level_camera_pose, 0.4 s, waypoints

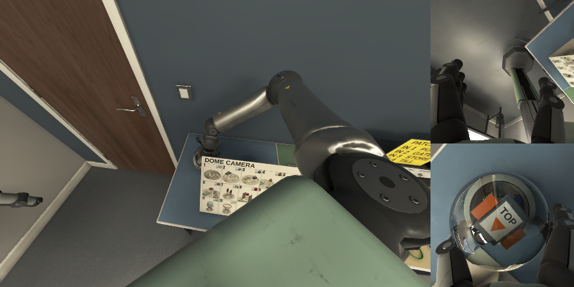R -53 717 454, -14 97 20, 71 -4 71, 112, tips 0 -68 146, 23 87 140, 0 61 147, -23 88 140. L -426 290 48, 0 100 0, 86 0 52, 126, tips 0 76 145, 23 -74 147, 0 -74 147, -23 -74 147. Base. Camera 756, 0 78 62, 100 0 0
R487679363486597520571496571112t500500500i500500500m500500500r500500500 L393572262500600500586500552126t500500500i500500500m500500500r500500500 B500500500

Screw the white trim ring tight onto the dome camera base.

R487680364485597519571497571097t500524503i500493504m500460499r500492504 L394572262
